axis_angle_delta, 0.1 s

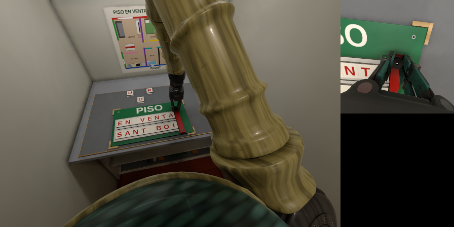R 644 -316 53, 0 -1 -100, -41 -91 0, 23. Head -25 48. Camera 122 -34 650, 61 -28 -74, -42 -91 0

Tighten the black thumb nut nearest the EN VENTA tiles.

position: 0.0 0.1 0.1; rotation: 0.30 0.13 0.95 0.1; gripper: 1.5
